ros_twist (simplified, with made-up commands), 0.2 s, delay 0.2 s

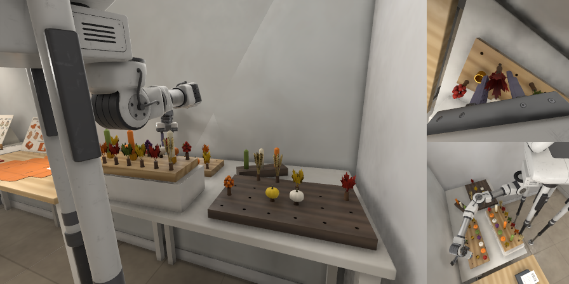R 643 512 107, -9 1 -100, 93 -36 -9, 38. Base. Camera 49 -531 382, 65 72 -23, 73 -68 -5

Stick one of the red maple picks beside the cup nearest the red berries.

twist: {linear: {x: -0.001, y: 0.000, z: -0.026}, angular: {x: 0.00, y: 0.00, z: 0.00}}
gripper: {position: 0.033}
cmd_vel: {linear: {x: 0.000, y: 0.000}, angular: {z: 0.00}}
